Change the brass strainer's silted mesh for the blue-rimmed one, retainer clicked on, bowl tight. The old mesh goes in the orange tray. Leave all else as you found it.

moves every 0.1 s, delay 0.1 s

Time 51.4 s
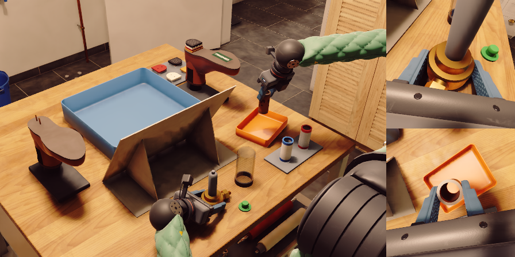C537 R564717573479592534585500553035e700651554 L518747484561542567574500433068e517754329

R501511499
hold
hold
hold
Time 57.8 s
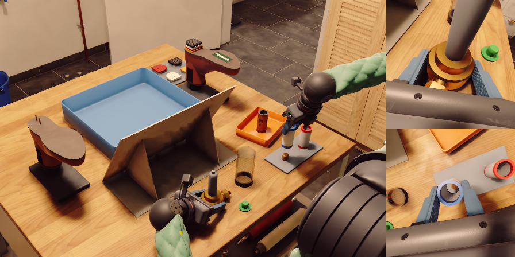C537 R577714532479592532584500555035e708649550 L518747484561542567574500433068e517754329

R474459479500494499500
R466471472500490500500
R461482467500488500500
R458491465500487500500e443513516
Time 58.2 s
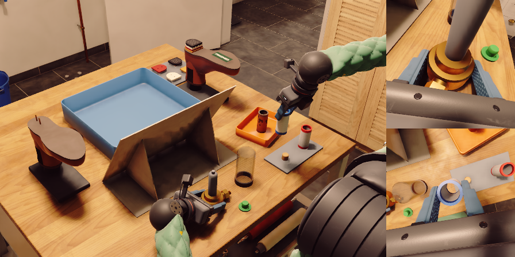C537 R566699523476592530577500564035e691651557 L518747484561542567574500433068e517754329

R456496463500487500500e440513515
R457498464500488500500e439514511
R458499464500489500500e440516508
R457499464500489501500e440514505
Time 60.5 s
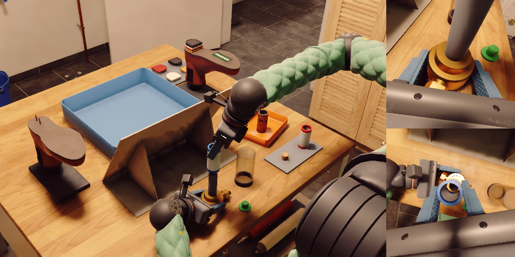C537 R515700482465592514537500593035e625664560 L518747484561542567574500433068e517754329

R501507500
R501511500
R500512499
R500514499
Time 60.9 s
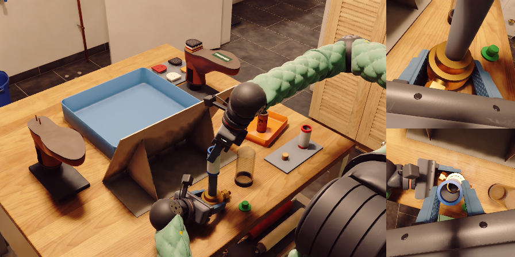C537 R515705483465593514537500593035e626666559 L518747484561542567574500433068e517754329

R500516499
R501522499
R501527499
R501530499
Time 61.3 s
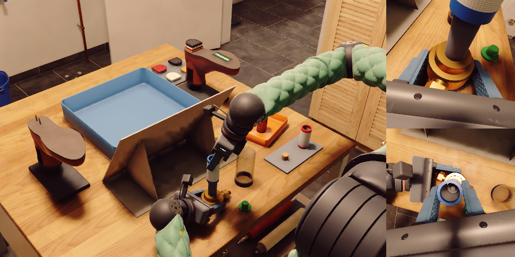C537 R515714483465593514537500593035e627671558 L518747484561542568574500433068e517754329

R501529499e505512496
R500521499
R500513499
R500507499
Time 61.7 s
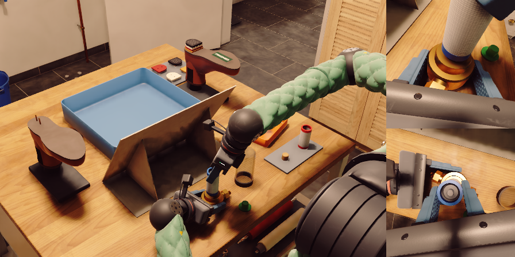C537 R515724483465592514537500593035e629675557 L518747484561542567574500433068e517754329

R501502499500499500523
hold
R501500499500500500500
hold
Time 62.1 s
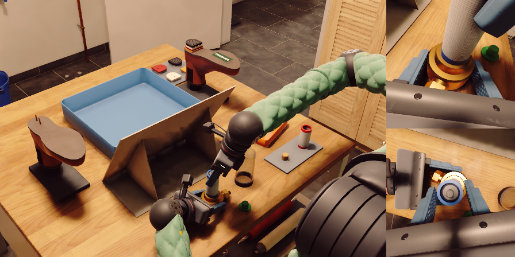C537 R515725483465592514536500593058e629676556 L518747484561542567574500433068e517754329

R500497500
R500491500
R501484499
R502471498
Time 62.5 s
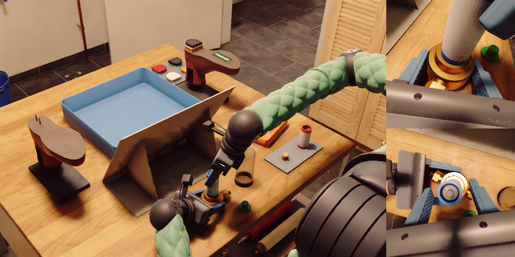C537 R515722483465592514537500593058e629675557 L518747484561542567574500433068e517754329

R505462498500500500486
R520472496e510487506
R537489494500501500500e526493506
R548506494e537502503
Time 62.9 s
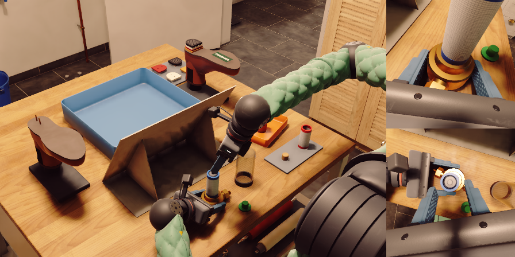C537 R525712481464592514537500593044e633670559 L518747484561542567574500433068e517754329

R547516493500502500500e540508501
R538528494501502501500
R527537495
R516544497500501500500
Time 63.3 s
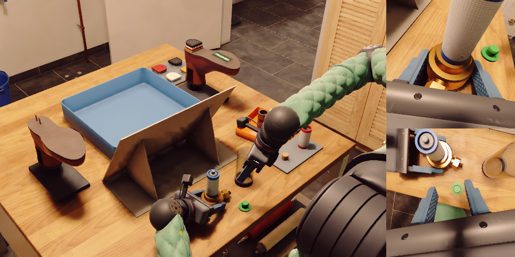C537 R539723479464592516539500592044e648675558 L518747484561542568574500433068e517754329

R506543498500501500500e514519492
R502533499e506513494
R500520499e503508497
R500510498500501500500e502505499
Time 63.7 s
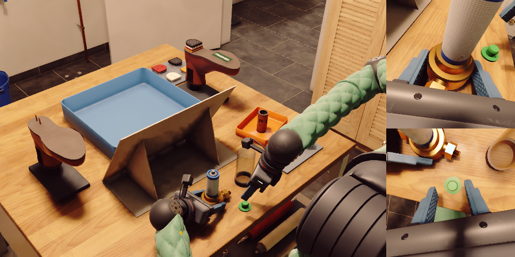C537 R541737479464592516540500592044e652682555 L518747484561542568574500433068e517754329

hold
R500499499
hold
R500499499500500500489
R500500499
R500501499
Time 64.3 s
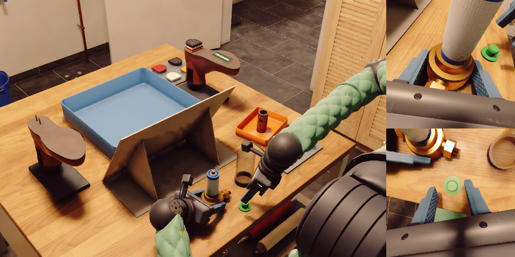C537 R541738479464592516541500591044e652682555 L518747484561542567574500433068e517754329

R500505500
R500510500
R499514500
R499515499
